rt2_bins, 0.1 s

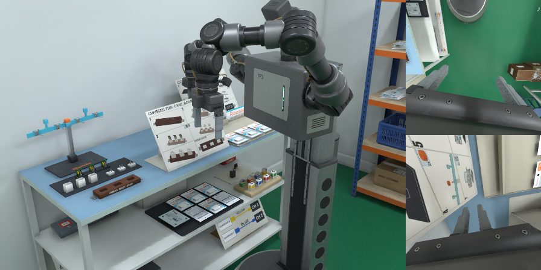R 28 -819 978, 0 0 -100, -27 96 0, 20. L 543 204 1233, 0 0 -100, 0 100 0, 110. Base. Camera 1168 1237 1703, -47 -80 -38, -86 51 -2

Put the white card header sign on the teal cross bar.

0 128 128 128 128 128 128 209 128 128 128 128 128 128 0 107 128 126
